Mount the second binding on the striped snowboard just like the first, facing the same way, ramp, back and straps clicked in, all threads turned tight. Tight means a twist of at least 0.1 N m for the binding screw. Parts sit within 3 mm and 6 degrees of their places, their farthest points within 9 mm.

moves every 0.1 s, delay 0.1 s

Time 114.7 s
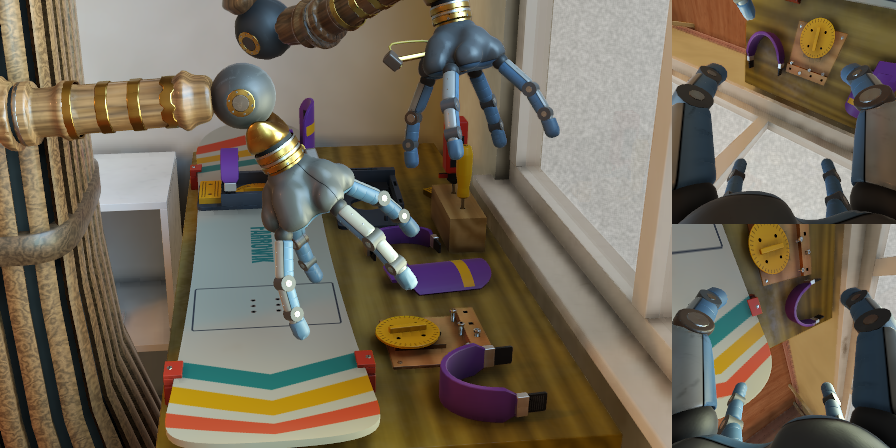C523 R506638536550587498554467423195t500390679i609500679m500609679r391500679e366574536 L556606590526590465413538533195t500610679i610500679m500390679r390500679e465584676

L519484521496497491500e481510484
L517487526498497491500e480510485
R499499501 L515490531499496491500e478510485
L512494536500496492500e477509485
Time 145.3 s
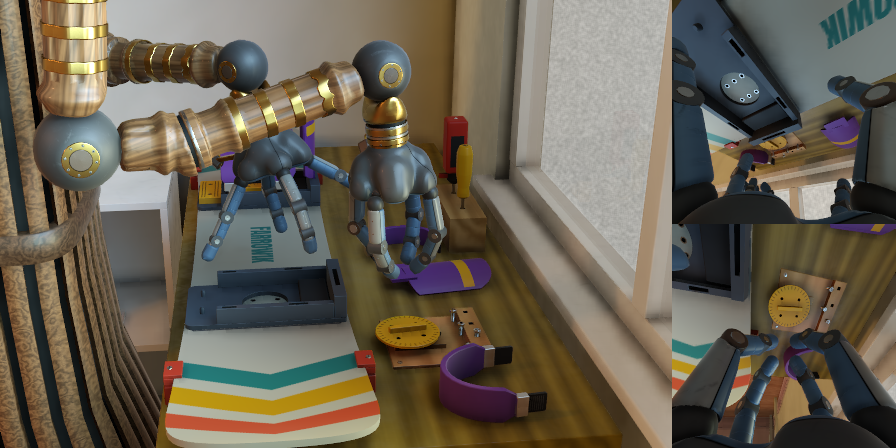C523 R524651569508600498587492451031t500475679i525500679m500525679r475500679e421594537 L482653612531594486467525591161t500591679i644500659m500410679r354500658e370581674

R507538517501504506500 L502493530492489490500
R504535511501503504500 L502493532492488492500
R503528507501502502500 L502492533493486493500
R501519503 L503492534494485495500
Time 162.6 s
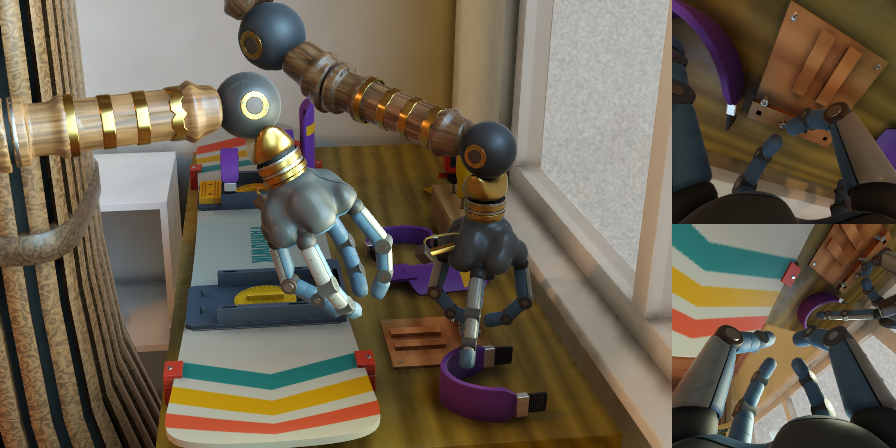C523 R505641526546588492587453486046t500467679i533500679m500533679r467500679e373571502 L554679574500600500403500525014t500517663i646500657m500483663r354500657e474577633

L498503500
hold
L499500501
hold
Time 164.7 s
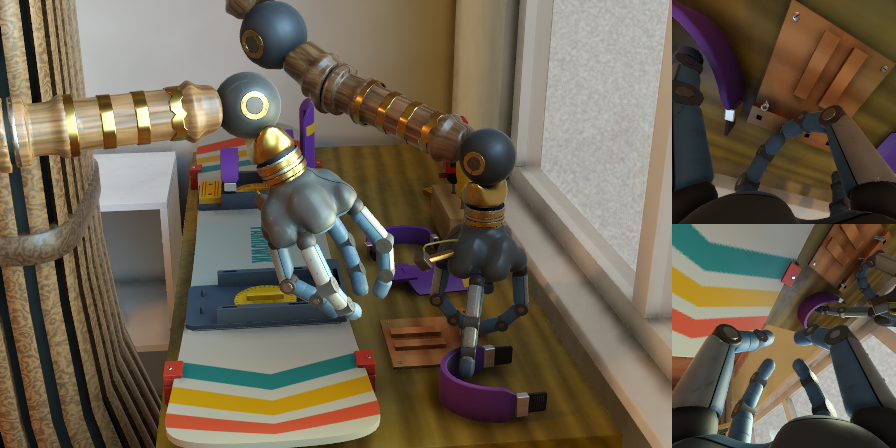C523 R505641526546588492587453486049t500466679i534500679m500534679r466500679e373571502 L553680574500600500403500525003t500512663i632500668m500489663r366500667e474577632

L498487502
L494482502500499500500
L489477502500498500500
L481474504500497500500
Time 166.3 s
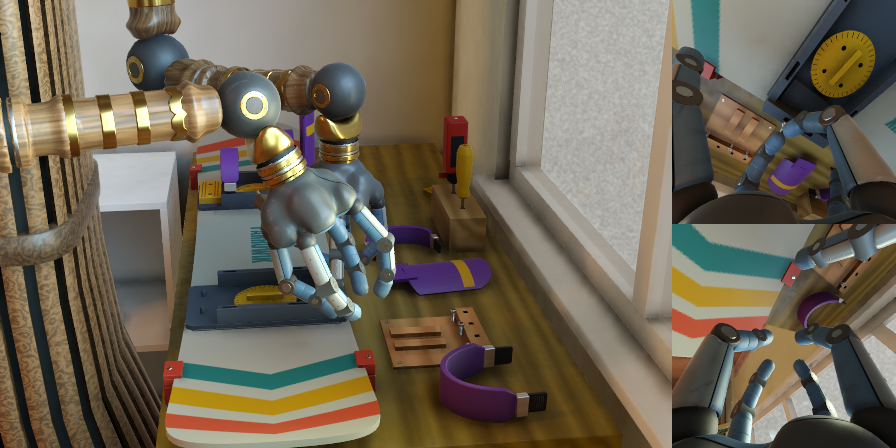C523 R505641526546588492587453486051t500465679i535500679m500535679r465500679e373571502 L495659588501600499400501503003t500511663i632500668m500489663r368500668e415594659

L449501510501494500500
L453504510500495500500
L458506509500495501500
L467509506500496501500
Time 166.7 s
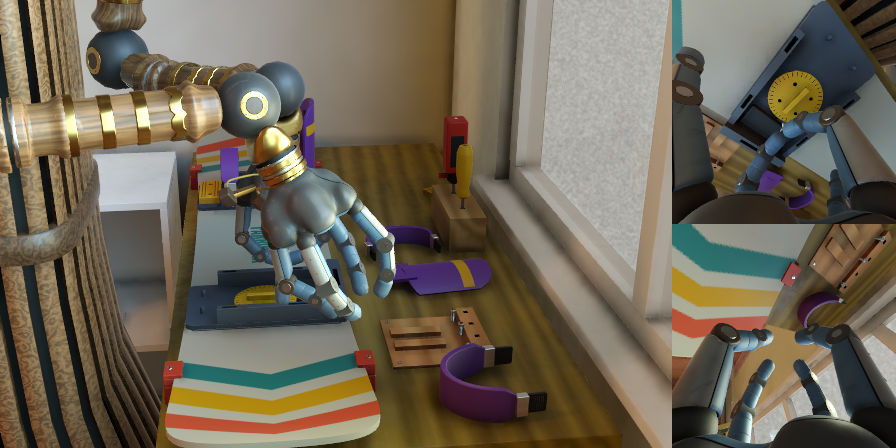C523 R505641526546588492587453486051t500465679i535500679m500535679r465500679e373571502 L471661594500600500400500493003t500511663i632500668m500489663r368500668e397592667

L477512505500497500500
L488513503
L495511502
L498507501
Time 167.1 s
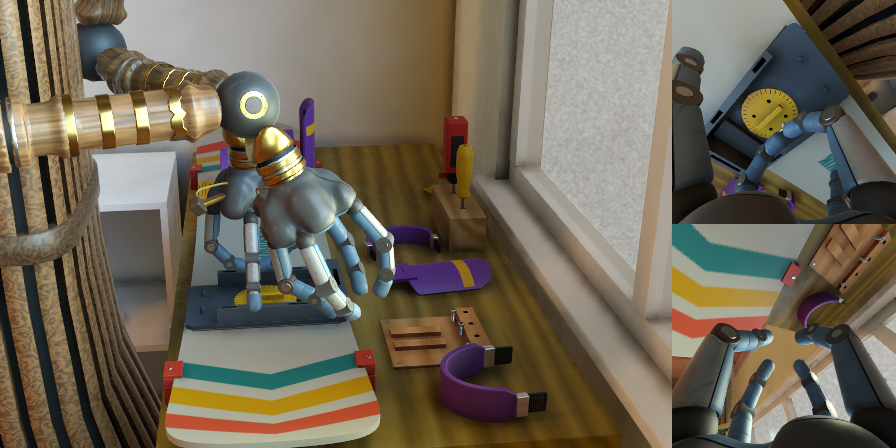C523 R505641526546588492587453486051t500465679i535500679m500535679r465500679e373571502 L465666595500600500400500491003t500512663i632500668m500489663r368500668e392590669

L499503501
L500501501
hold
hold
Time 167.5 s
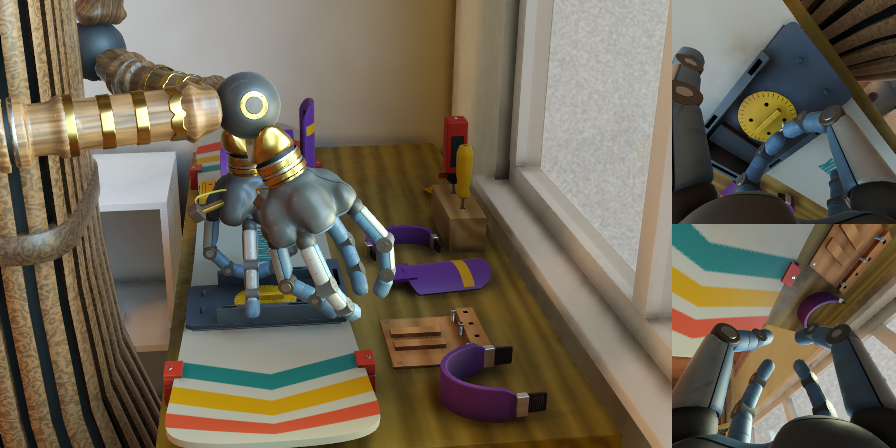C523 R505641526546588492587453486051t500465679i535500679m500535679r465500679e373571502 L465667595500600500400500491003t500512663i632500668m500489663r368500668e392590669

hold
hold
L500500500
hold
hold
L500500501
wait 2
L499503501
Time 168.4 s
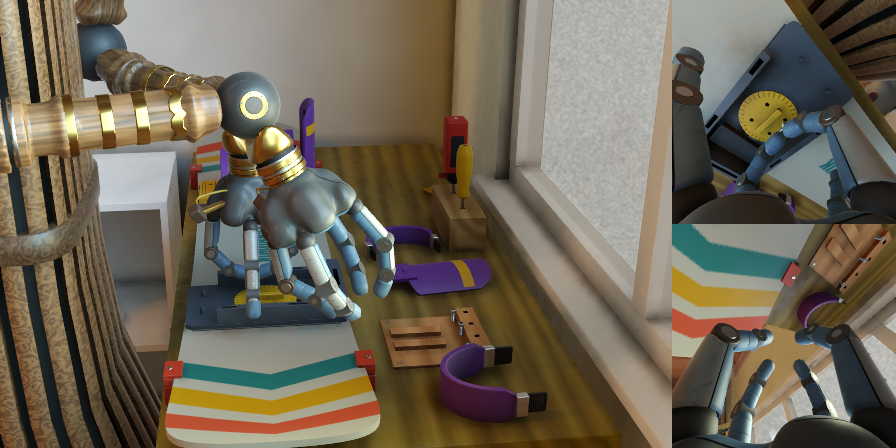C523 R505641526546588492587453486051t500465679i535500679m500535679r465500679e373571502 L465667595500600500400500491003t500512663i632500668m500489663r368500668e392590669

L498505502500499500500
L499505502
L500505501
L500504500
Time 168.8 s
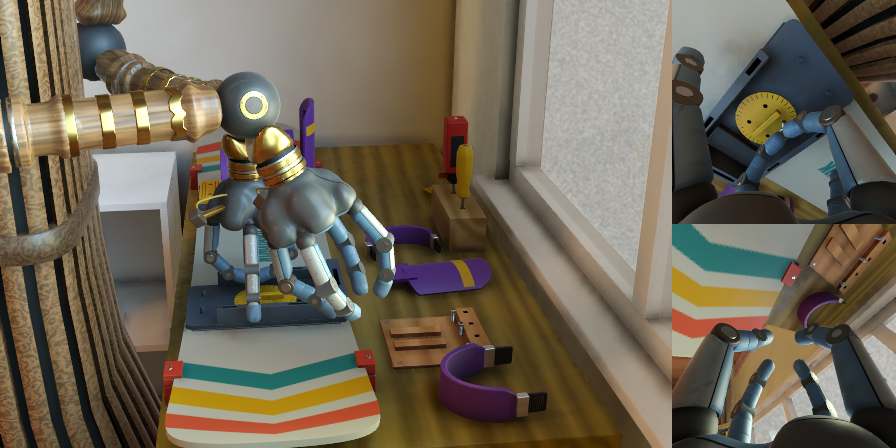C523 R505641526546588492587453486051t500465679i535500679m500535679r465500679e373571502 L465669595500600500401500490003t500512663i632500668m500489663r368500668e392590669

L499503500
L499502501
L500502501i499500501m500503498r499500499
L500502501
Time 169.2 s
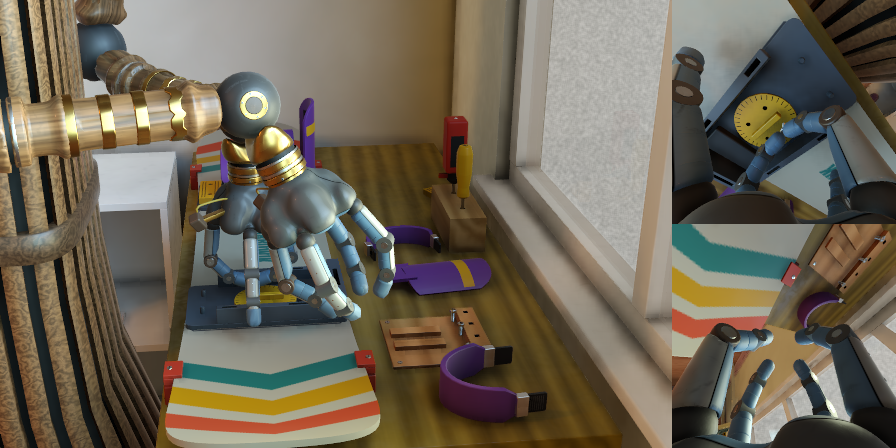C523 R505641526546588492587453486051t500465679i535500679m500535679r465500679e373571502 L465671595500600500401500490003t500511663i632500668m500489663r368500668e392590669

hold
Lr501500501
hold
hold
L499502501r499500499
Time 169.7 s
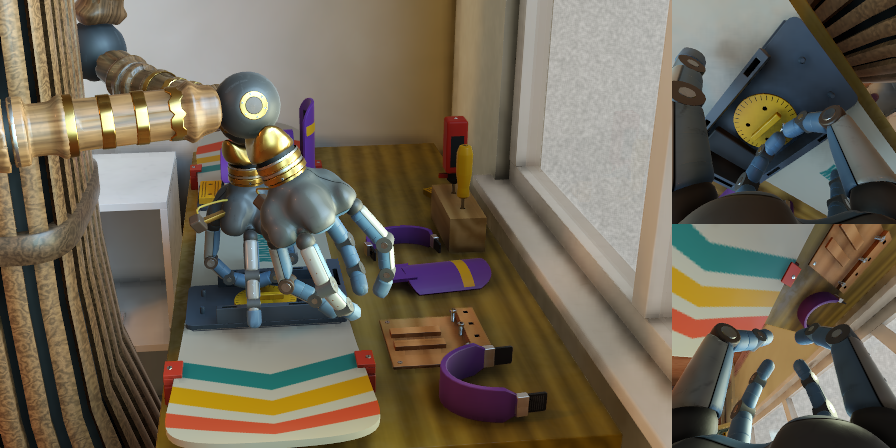C523 R505641526546588492587453486051t500465679i535500679m500535679r465500679e373571502 L465671595500600500401500490003t500511663i631500669m500489664r368500669e392590669

L499503501m500502498r499500499
L500502501t500499499m500501499
Lt500501500m500499500r500500501
Lt500502500m500499500
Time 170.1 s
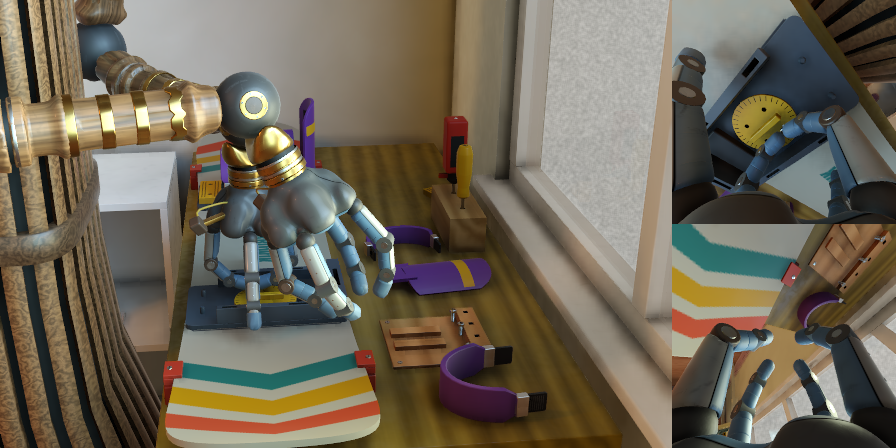C523 R505641526546588492587453486051t500465679i535500679m500535679r465500679e373571502 L465672595500600500401500490004t500511663i631500669m500488663r367500668e392590669

Lt500503500m500498500
Lt500505500i506500496m500494500r495500496
Li510500493r491500493
Li511500491m500497500r490500492
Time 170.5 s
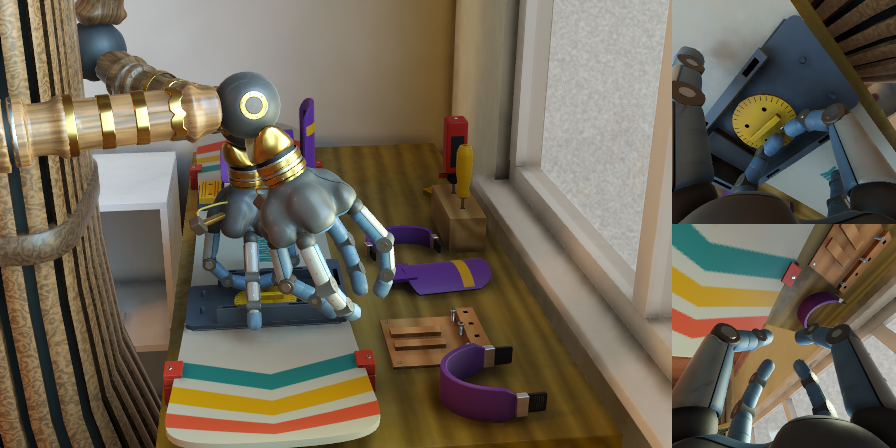C523 R505641526546588492587453486051t500465679i535500679m500535679r465500679e373571502 L465672595500600500401500490013t500516663i636500665m500484663r363500665e392590669

Li508500493r492500493
Li506500495
Lr497500497
Lr498500498
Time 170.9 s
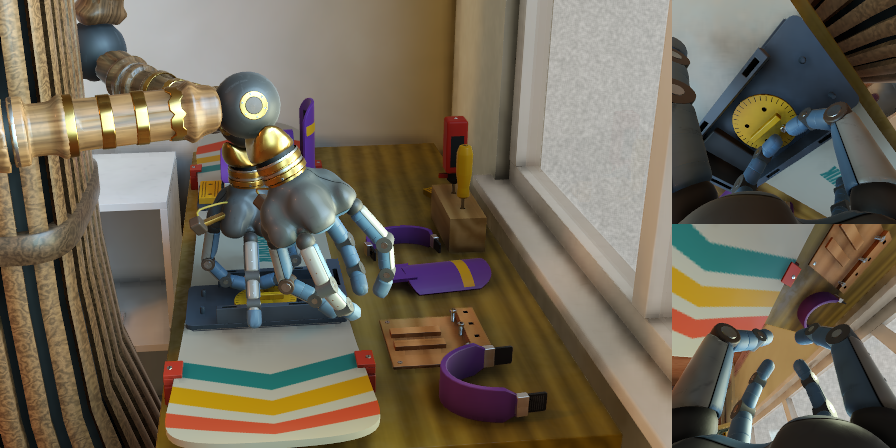C523 R505641526546588492587453486051t500465679i535500679m500535679r465500679e373571502 L465672595500600500401500490015t500517663i646500658m500483663r356500659e392590669

hold
hold
L500496501
L502492500
L509488500
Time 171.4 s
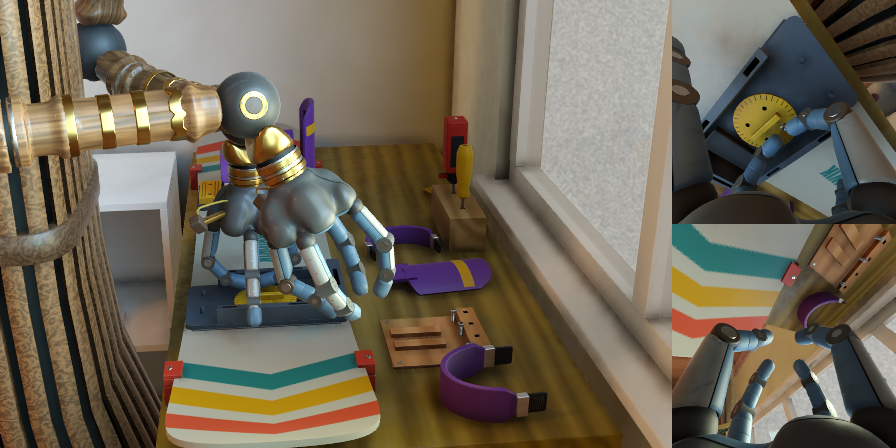C523 R505641526546588492587453486051t500465679i535500679m500535679r465500679e373571502 L465670595500600500401500490015t500517663i646500658m500483663r354500658e392590669

L517486500
L527484500
L537484500
L545486500
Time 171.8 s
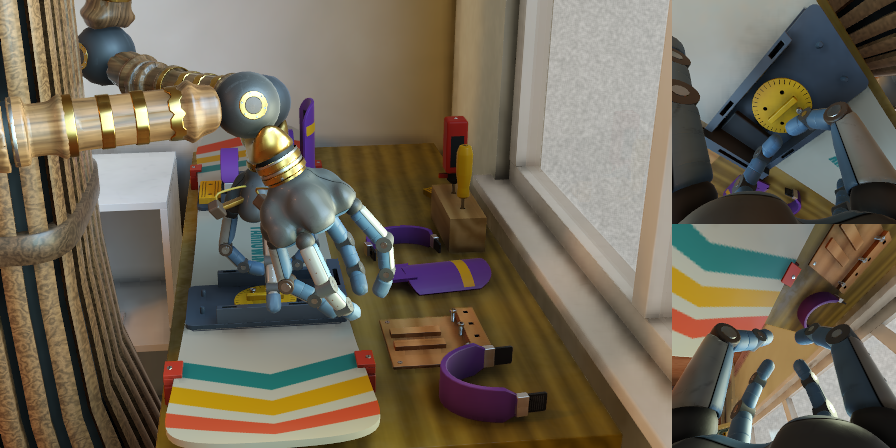C523 R505641526546588492587453486051t500465679i535500679m500535679r465500679e373571502 L477663595500600500401500490015t500517663i646500658m500483663r354500658e400592665

L550488499
L552489499
L552488499
L551489497
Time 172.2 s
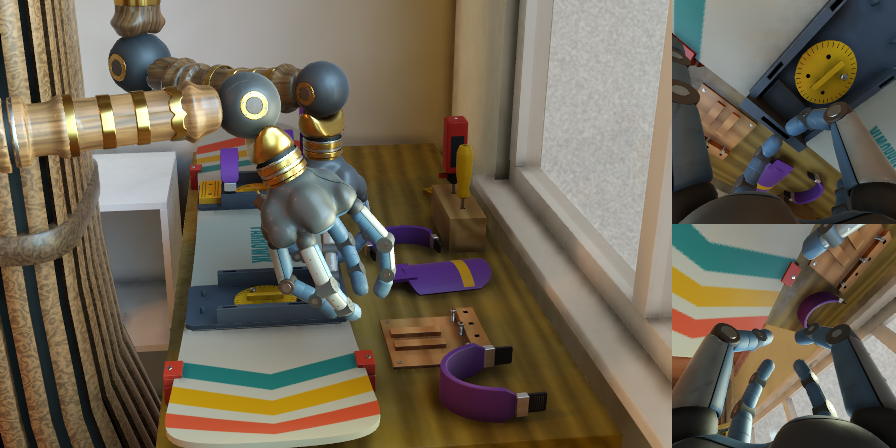C523 R505641526546588492587453486051t500465679i535500679m500535679r465500679e373571502 L503658592500600500401500490015t500517663i646500658m500483663r354500657e419594657

L550490494500499500500
L547491489500498500500
L544493483500497499500
L541497476500497499500
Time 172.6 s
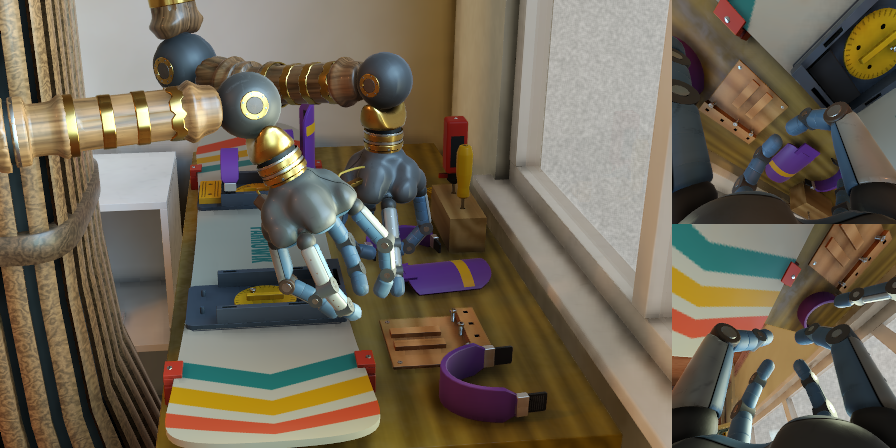C523 R505641526546588492587453486051t500465679i535500679m500535679r465500679e373571502 L521655586499600501401500487015t500517663i646500658m500483663r354500657e440592649

L539501472499497499500
L537508472499497499500
L535516473499497499500
L532524477
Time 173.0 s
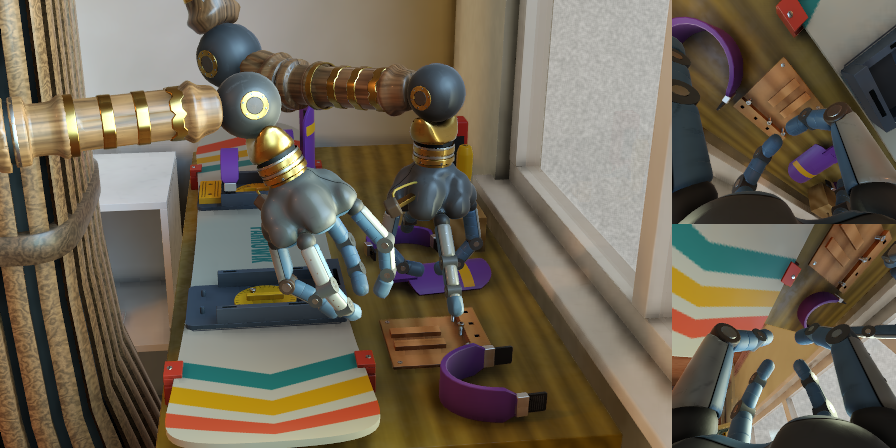C523 R505641526546588492587453486051t500465679i535500679m500535679r465500679e373571502 L538659573499600501402499482015t500517663i646500658m500483663r354500657e459585639

L527529483
L520530488
L514527492
L507521496499500499500
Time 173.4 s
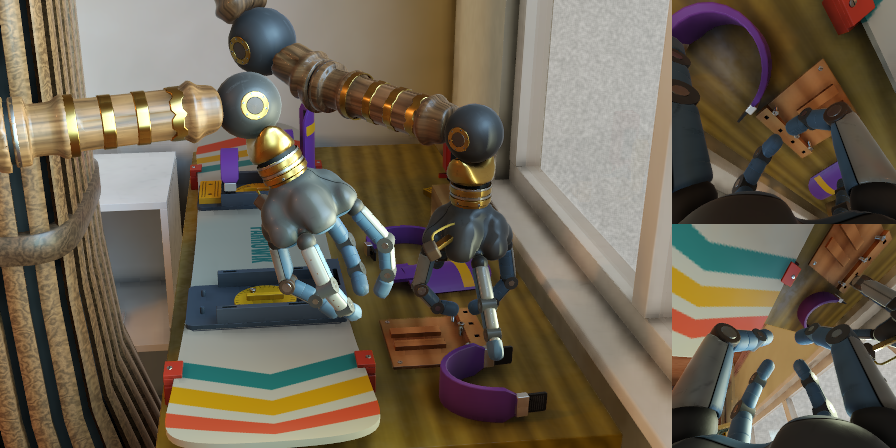C523 R505641526546588492587453486051t500465679i535500679m500535679r465500679e373571502 L548672566499600501402499482015t500517663i646500658m500483663r354500657e471578631

L502516500
L499509501
L498504501
hold
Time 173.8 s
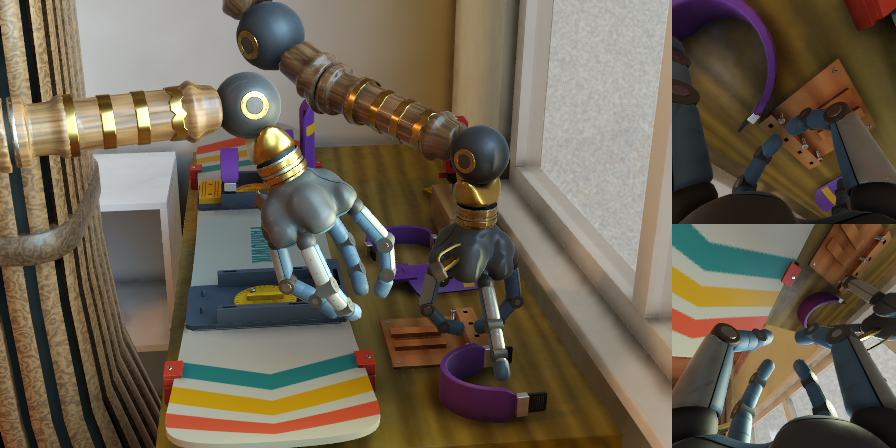C523 R505641526546588492587453486051t500465679i535500679m500535679r465500679e373571502 L549677566499600500402500482015t500517663i646500658m500483663r354500657e473576630

hold
hold
L500502498
L500505496500499499500
L500506496
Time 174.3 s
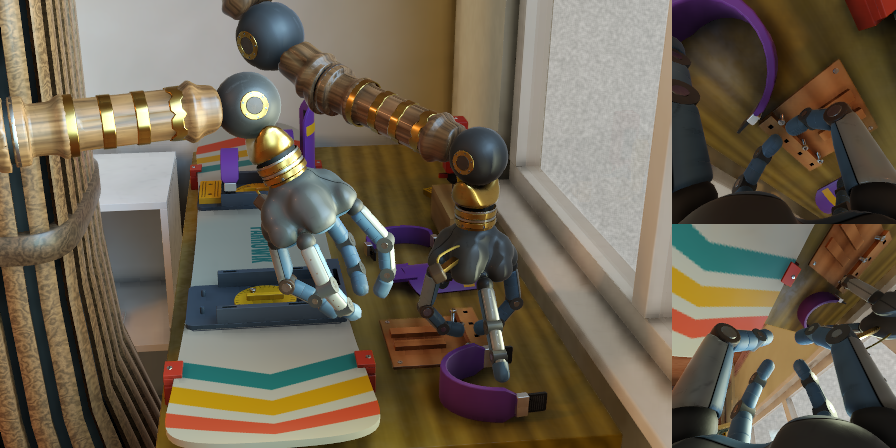C523 R505641526546588492587453486051t500465679i535500679m500535679r465500679e373571502 L549678565500600500402500482015t500517663i646500658m500483663r354500657e473576629

L499507498
L500505499
L499503501499500500500
hold
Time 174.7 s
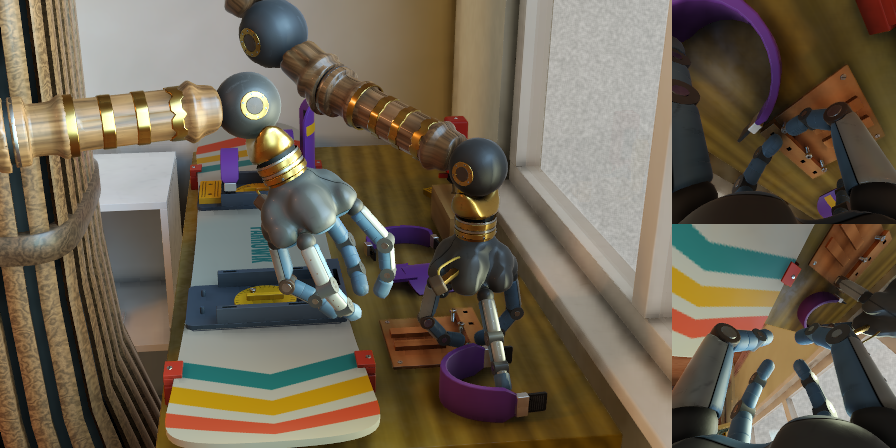C523 R505641526546588492587453486051t500465679i535500679m500535679r465500679e373571502 L549681564500600500402500481015t500517663i646500658m500483663r354500657e474575627

hold
hold
hold
hold
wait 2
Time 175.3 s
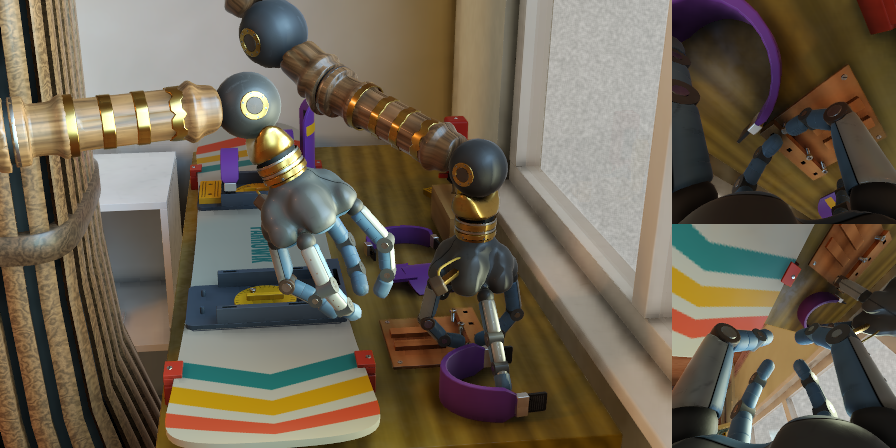C523 R505641526546588492587453486051t500465679i535500679m500535679r465500679e373571502 L549681564500600500402500481014t500517663i646500658m500483663r354500657e474575627

Lt500495500m500506499
hold
Lt500495500
Lt500495500m500505500
Lt500495500m500505500
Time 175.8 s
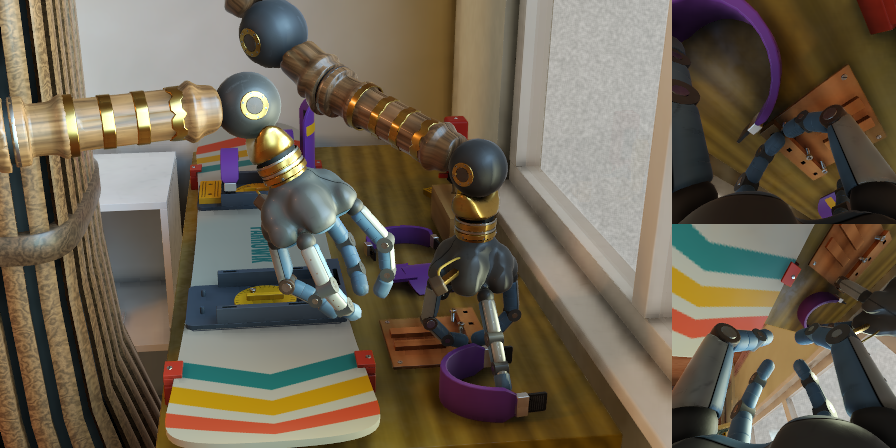C523 R505641526546588492587453486051t500465679i535500679m500535679r465500679e373571502 L549681564500600500402500481004t500511663i646500658m500488663r354500657e474575627

Lt500499499m500502498r501500501
Lt500499497i497500503m500503496r504500504
Li495500504r505500505
L499499500i494500505r508500506
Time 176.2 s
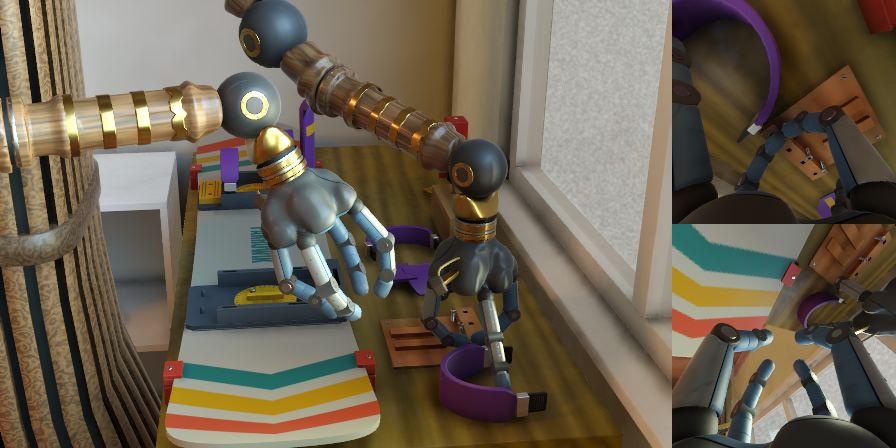C523 R505641526546588492587453486051t500465679i535500679m500535679r465500679e373571502 L549681564500600500402500481004t500512663i643500660m500488663r357500660e474575627

Li496500503r506500505
hold
Li502500499r505500504
Lr503500502
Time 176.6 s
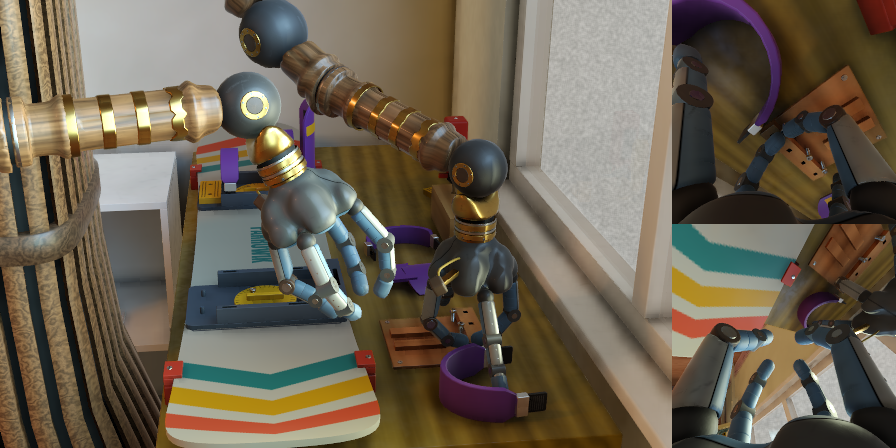C523 R505641526546588492587453486051t500465679i535500679m500535679r465500679e373571502 L549681564500600500402500481004t500512663i635500667m500488663r363500665e474575627

hold
hold
L499498501i499500501r502500501
L499496501
L499492501
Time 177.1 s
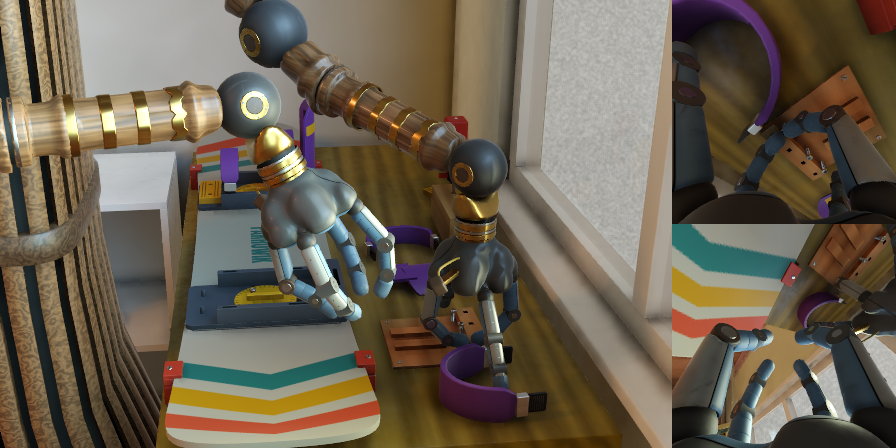C523 R505641526546588492587453486051t500465679i535500679m500535679r465500679e373571502 L549680564500600500402500481004t500512663i637500665m500488663r367500668e474575628

L498488501i500500499r501500501
L496482503
L493477505
L487472509
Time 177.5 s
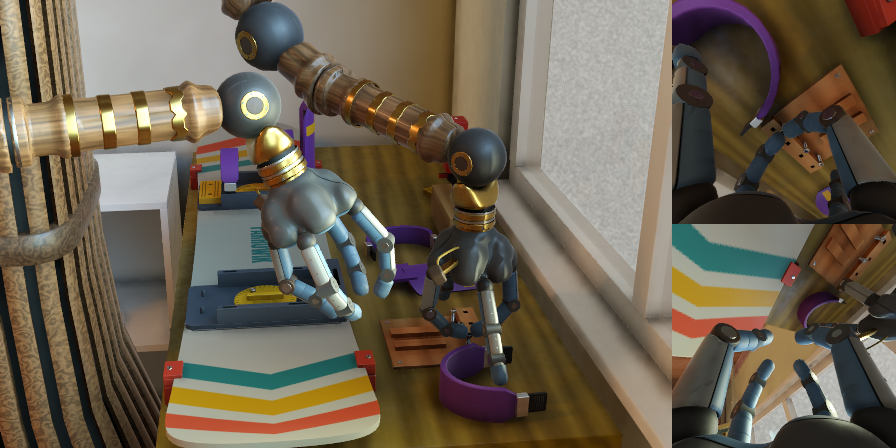C523 R505641526546588492587453486051t500465679i535500679m500535679r465500679e373571502 L548674564501600500402500481004t500512663i633500668m500488663r368500668e470578631

L481470514
L475473522500501500500
L470479527501502500500
L467486532501503501500
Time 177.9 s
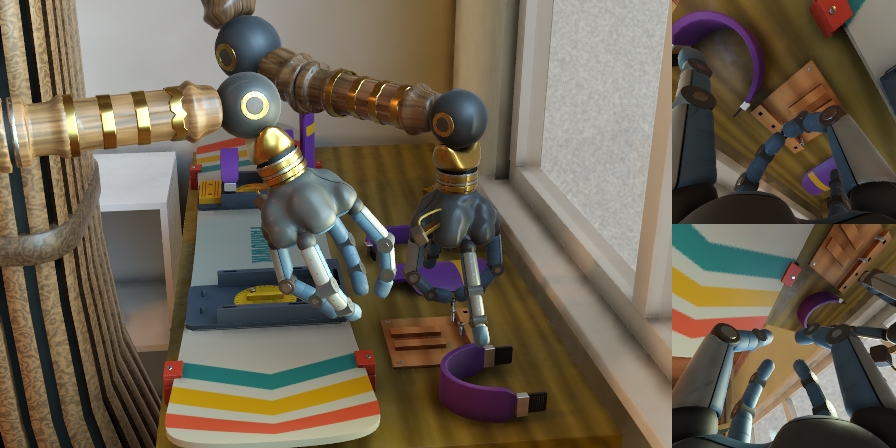C523 R505641526546588492587453486051t500465679i535500679m500535679r465500679e373571502 L538661574501600499402501482004t500512663i632500669m500488663r368500669e457586641

L467491534501504501500
L464496533501504501500
L461500528501503500500
L456501520501502500500
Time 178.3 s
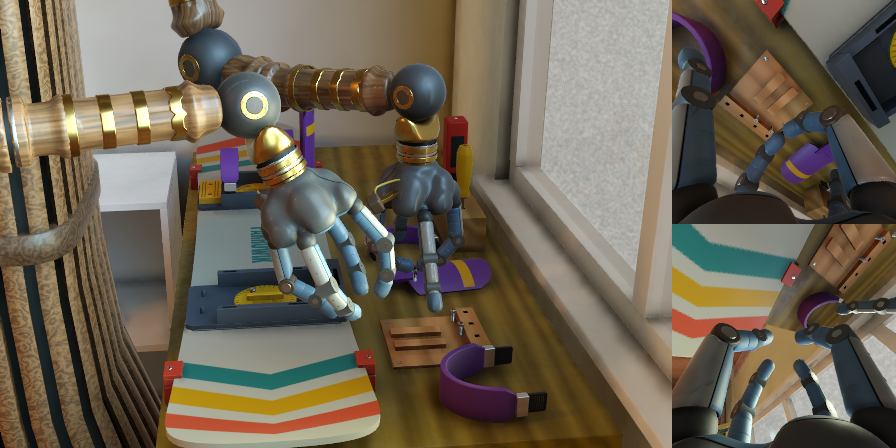C523 R505641526546588492587453486051t500465679i535500679m500535679r465500679e373571502 L525659587501600499401501487004t500512663i632500669m500488663r368500669e438592650

L452501513500502501500
L450501508
L448501504
L447501503
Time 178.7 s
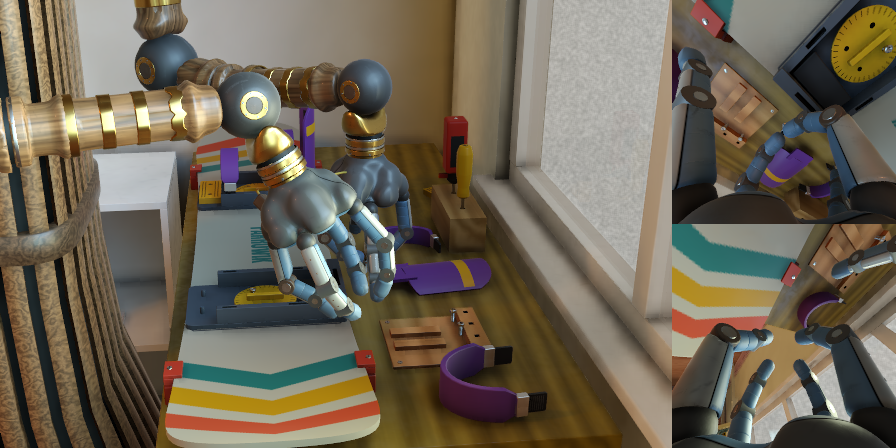C523 R505641526546588492587453486051t500465679i535500679m500535679r465500679e373571502 L502659593501600499401501490004t500512663i632500669m500488663r368500669e419594657

L448501502
L452503502
L459507502
L468510502
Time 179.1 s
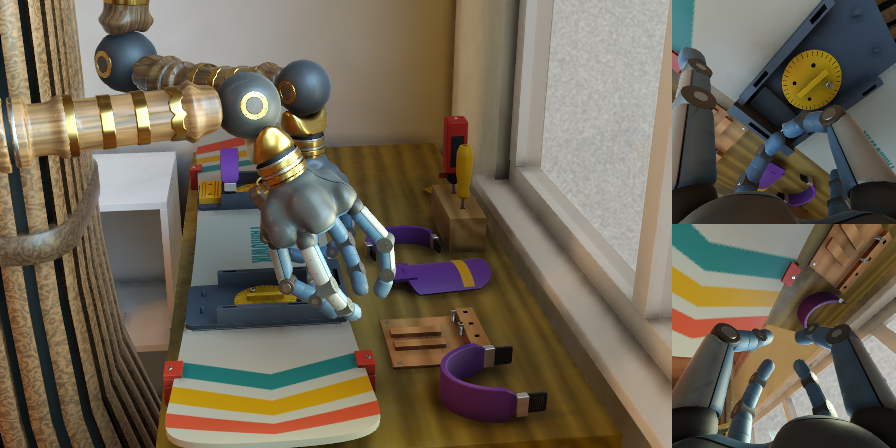C523 R505641526546588492587453486051t500465679i535500679m500535679r465500679e373571502 L483660595501600499401501489004t500512663i632500669m500488663r368500669e402593663

L477512502
L487512501
L495511501
L499507501
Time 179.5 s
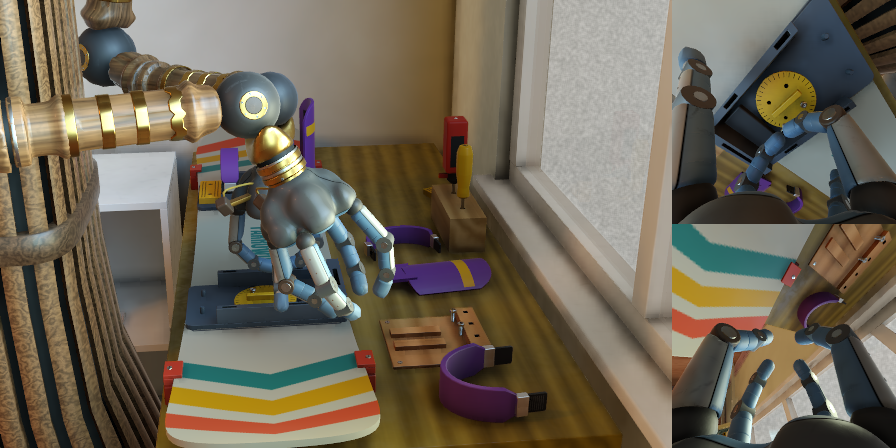C523 R505641526546588492587453486051t500465679i535500679m500535679r465500679e373571502 L475666596500600500401500490004t500512663i632500669m500488663r368500669e397592665

L500503501
hold
hold
hold
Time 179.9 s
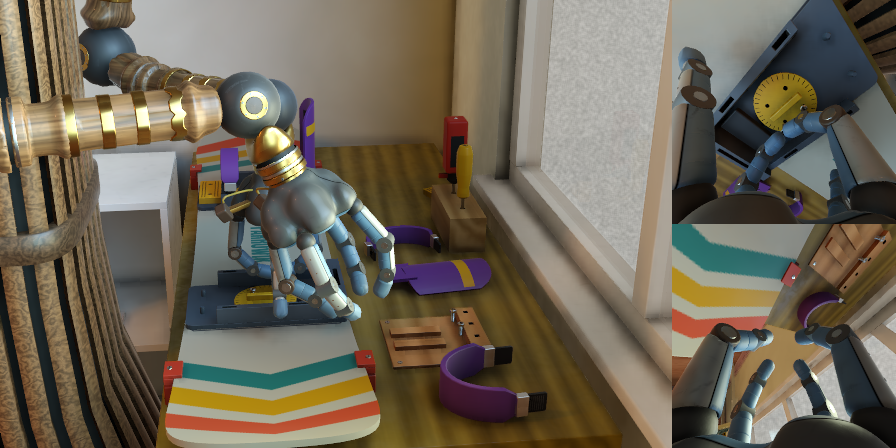C523 R505641526546588492587453486051t500465679i535500679m500535679r465500679e373571502 L475667596500600499401500490004t500512663i632500669m500488663r368500669e397592665

L500503502501501500500
L500505502
L500505502
L500504501
L500504501
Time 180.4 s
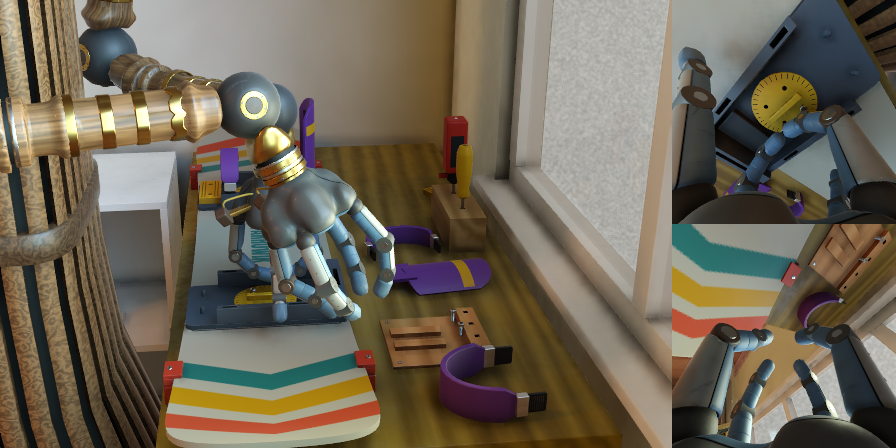C523 R505641526546588492587453486051t500465679i535500679m500535679r465500679e373571502 L475669596500600501400500490004t500512663i632500669m500488663r368500669e398592665

L500503501
L499502501
L499502500
hold
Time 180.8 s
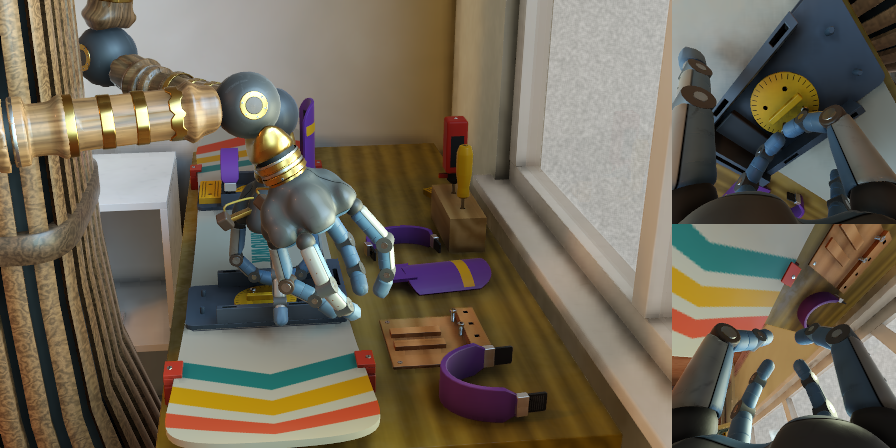C523 R505641526546588492587453486051t500465679i535500679m500535679r465500679e373571502 L475670596500600500400500490004t500512663i632500669m500488663r368500669e398592665

L500500501
hold
hold
L499502501
L499504501t500499500i505500496
